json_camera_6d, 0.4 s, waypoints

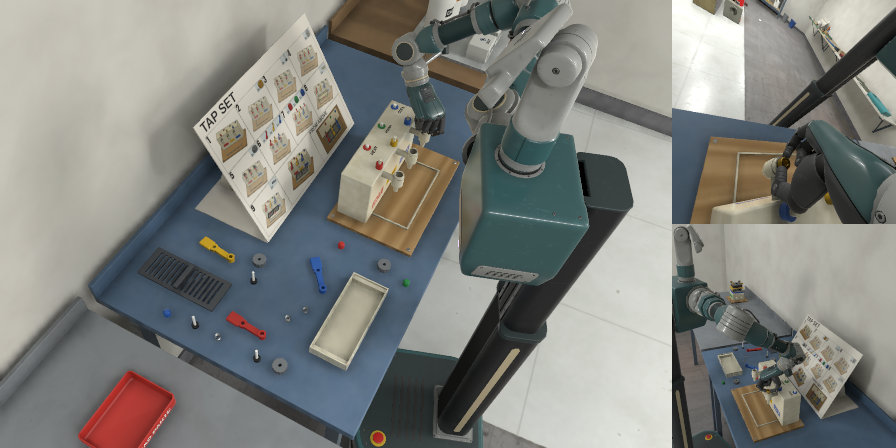R 236 -243 1540, -6 59 80, 55 69 -47, 5, tips 19 32 107, 18 60 108, 7 44 65, -10 42 58, -22 41 52. Base. Camera 2042, 7 -59 -80
{"arm": {"position": [0.236, -0.243, 1.540], "rotation": [0.836, -0.410, 0.365, 0.545, 0.692, -0.473], "gripper": 0.005, "thumb": [0.019, 0.032, 0.107], "index": [0.018, 0.060, 0.108], "middle": [0.007, 0.044, 0.065], "ring": [-0.010, 0.042, 0.058], "little": [-0.022, 0.041, 0.052]}, "base": [0.000, 0.000, 0.000]}

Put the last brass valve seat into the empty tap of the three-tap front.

{"arm": {"position": [0.233, -0.243, 1.541], "rotation": [0.836, -0.410, 0.365, 0.546, 0.692, -0.473], "gripper": 0.000, "thumb": [0.018, 0.033, 0.106], "index": [0.019, 0.055, 0.106], "middle": [0.007, 0.044, 0.065], "ring": [-0.011, 0.042, 0.057], "little": [-0.021, 0.041, 0.052]}, "base": [0.000, 0.000, 0.000]}
